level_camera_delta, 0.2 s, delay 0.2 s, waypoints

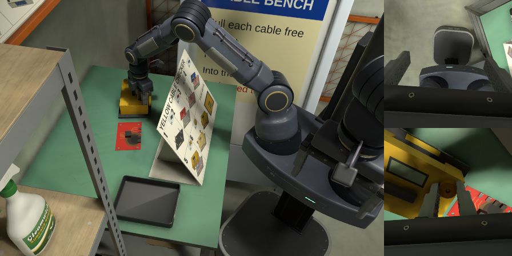R -166 907 969, 0 100 0, 61 0 -79, 24. L 252 477 299, 0 100 0, -75 0 66, 110. Base. Camera 987, 3 74 67, 100 -4 0

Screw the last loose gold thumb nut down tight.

R500500501500501500514 L500500500500500500500 B500499500
